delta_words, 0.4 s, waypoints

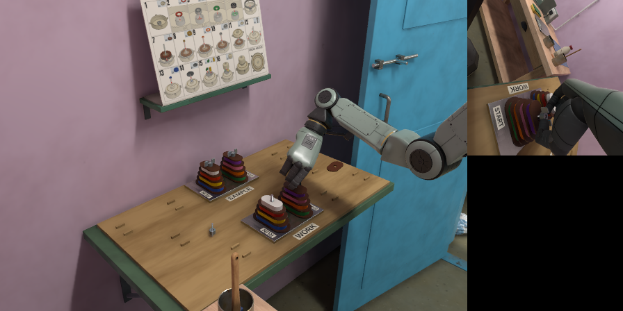R 161 668 1095, -37 92 12, -34 -1 -94, 4, tips 23 39 129, 24 71 130, 8 53 81, -13 50 73. Base. Camera 777, -1 46 89, 100 2 0

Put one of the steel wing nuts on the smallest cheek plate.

R down 5 tipaway 0 close 1t500500500i500500500m500500500r500500500 B500500500
